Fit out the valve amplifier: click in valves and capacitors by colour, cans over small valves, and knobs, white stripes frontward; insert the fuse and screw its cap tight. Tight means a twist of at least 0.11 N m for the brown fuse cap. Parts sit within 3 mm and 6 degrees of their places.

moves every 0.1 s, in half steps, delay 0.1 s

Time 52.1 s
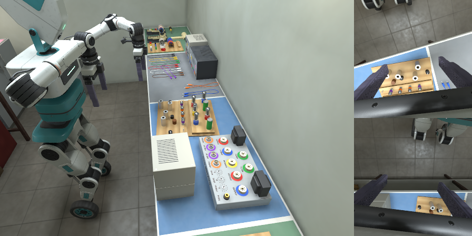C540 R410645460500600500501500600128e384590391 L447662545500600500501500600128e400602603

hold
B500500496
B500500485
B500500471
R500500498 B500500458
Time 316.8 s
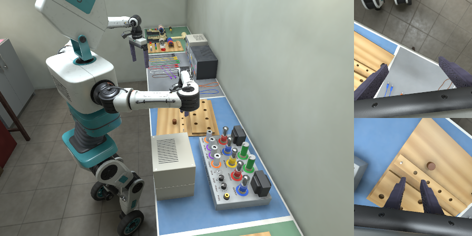C540 R508702501500600500445500584037e511623425 L439662581500600501431500572128e365602590

R462510599502466500500
R462510599502464500500e486502600
R464510601502464500500e479502602
R464508601501466498500e470504601
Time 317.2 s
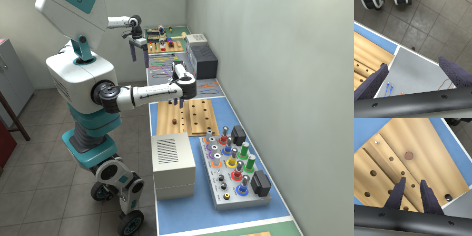C540 R500704524499600500425499566037e510625447 L439662581500600501431500572128e365602590

R464510601500466500500
R464510601502466500500
R465516597502466500500
R468526590502468500500
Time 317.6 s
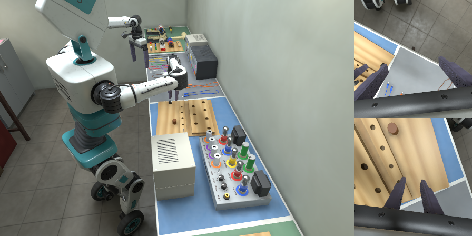C540 R492707546499600500410499544037e501627469 L439662581500600501431500572128e365602590

R474538572502480500500
R483546551501490498500
R494548526
R498544509
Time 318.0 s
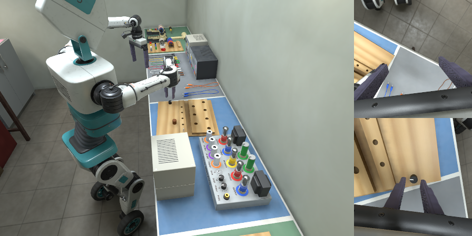C540 R487714559499600499405500532037e489634485 L439662581500600501431500572128e365602590

R502526501e498508499
R500510500e500498500
hold
hold
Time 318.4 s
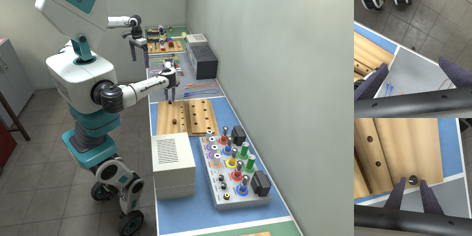C540 R487720560500600500405500532037e487636487 L439662581500600500431500572128e365602590

R502500501500494500500
R502502500500486500500
R500504500500478500500
R500504500500474500500
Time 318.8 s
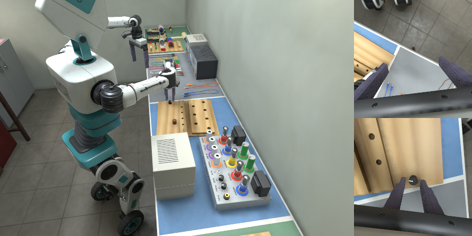C540 R487720560500600500404500527037e487637487 L439662581500600500431500572128e365602590

R498504500500474500500
R498504500500474500500
R498504500500474500500
R500506500500474500500
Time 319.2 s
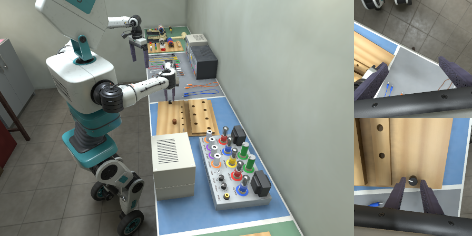C540 R486721560500600500400500505037e487637487 L439662581500600500431500572128e365602590

R500506500500476500500
R500504502500476500500
R500504502500474500500
R500504500500474500500
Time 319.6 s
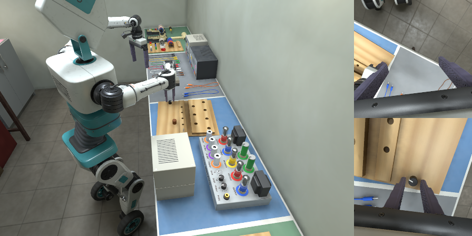C540 R486722560500600500401500486037e486638487 L439662581500600500431500572128e365602590

R500504500500474500500
R500504500502474500500e502496501
R500504500500474500500
R502506500500476500500
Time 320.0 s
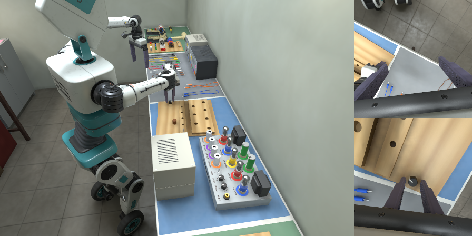C540 R486723560500600500406500466037e486639487 L439662581500600500431500572128e365602590

R498514499500482502500
R500520500500490500500
R500514500
hold
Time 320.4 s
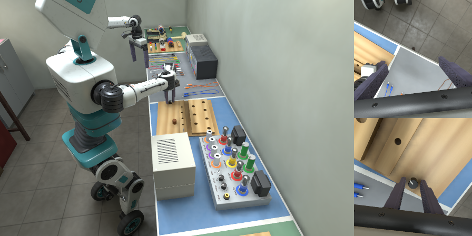C540 R486726560499600500410499456037e486640487 L439662581500600500431500572128e365602590

R500500500
R502500500500500500463
hold
hold
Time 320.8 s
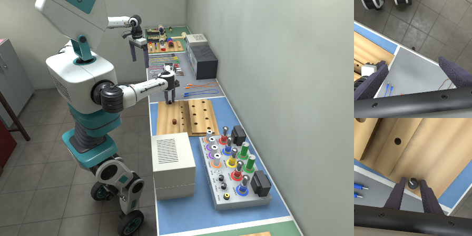C540 R486726560500600500410500456035e486640487 L439662581500600500431500572128e365602590

hold
hold
hold
R500480500
R501458496
